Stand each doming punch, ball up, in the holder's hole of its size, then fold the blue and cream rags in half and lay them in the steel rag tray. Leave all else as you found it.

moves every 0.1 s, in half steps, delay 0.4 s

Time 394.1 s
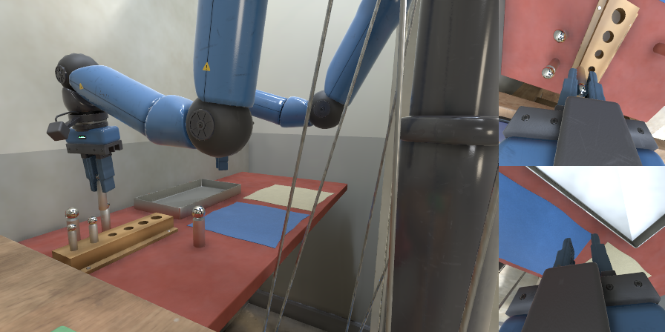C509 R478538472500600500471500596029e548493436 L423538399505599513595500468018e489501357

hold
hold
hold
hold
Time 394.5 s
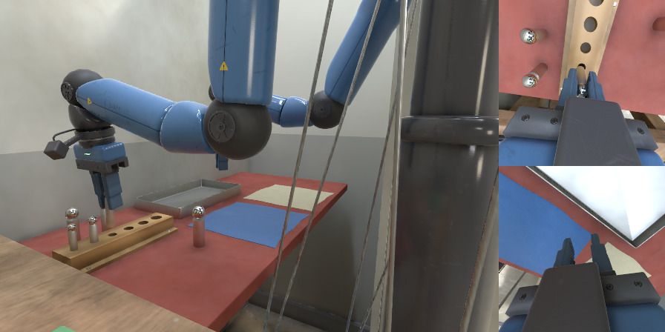C509 R478538472500600500471500596029e548493436 L428545395507599512587500451018e495501354

L501506498
L502514497
L502518497
L501518498
L500520500
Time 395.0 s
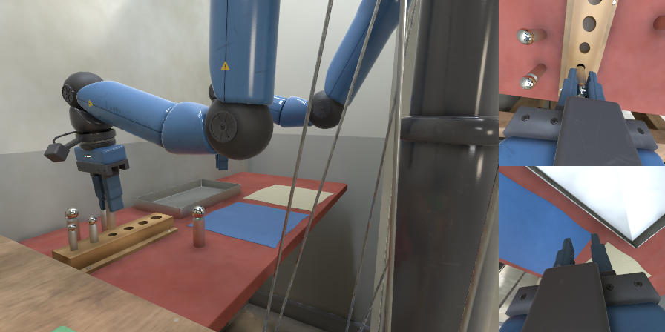C509 R478538472500600500471500596029e548493436 L428546394507599512587500451018e495501354

L500526500
L500526500
L500522500
L501512498
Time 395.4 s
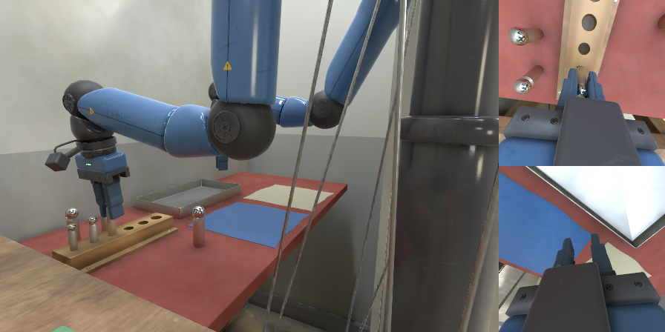C509 R478538472500600500471500596029e548493436 L428550394507599512587500451018e496501353

L501504498
hold
hold
L500500500500500500515
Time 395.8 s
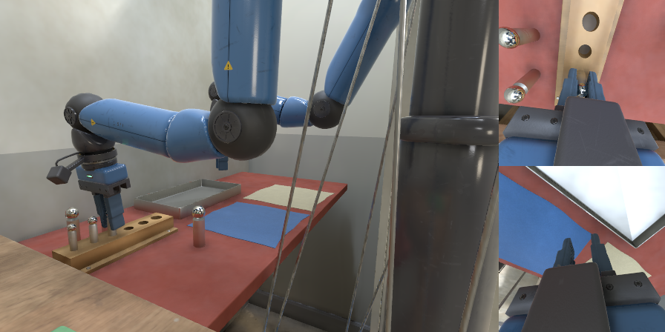C509 R478538472500600500471500596029e548493436 L428555394507599512587500451018e497501353

hold
hold
hold
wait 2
L501496498
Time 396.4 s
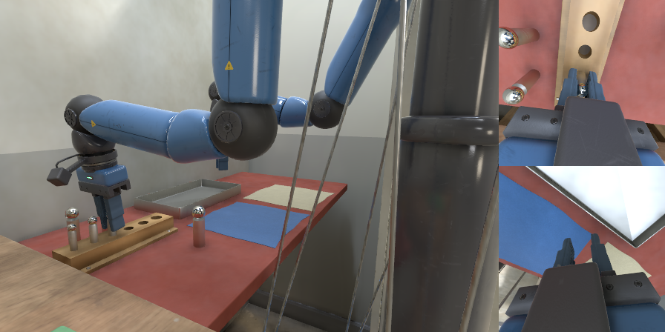C509 R478538472500600500471500596029e548493436 L428556394507599512587500451019e497501353

L501484498
L499470497497500501500
L495446497496500502500
L487430499495500504511
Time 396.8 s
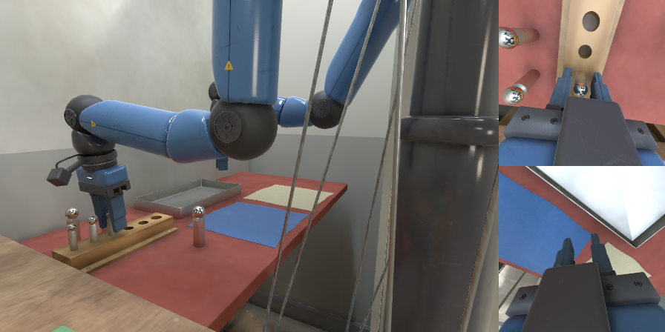C509 R478538472500600500471500596029e548493436 L428556394507599512587500451033e497501353

L458444506492500505500
L429470514490500505500
L416490520488500504500
L418498521490500505500
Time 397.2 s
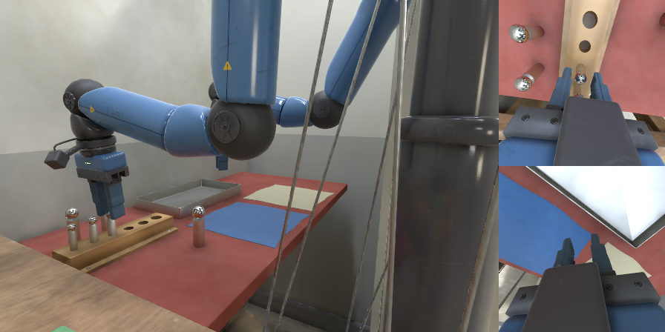C509 R478538472500600500471500596029e548493436 L427547393505599510587500451033e496501353

L438498515492500505500
L461498508
L483498504499500502500
hold
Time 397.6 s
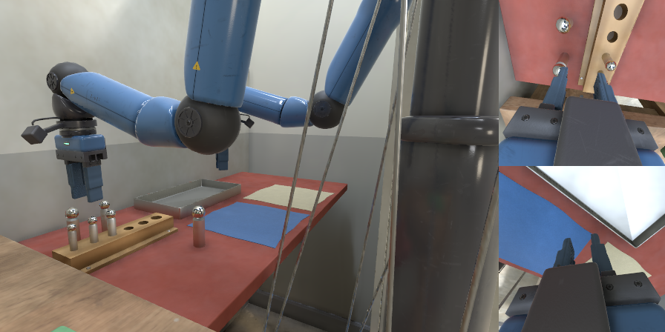C509 R478538472500600500471500596029e548493436 L412541397502600503587500451044e483500360

hold
hold
L500516500
L500534500
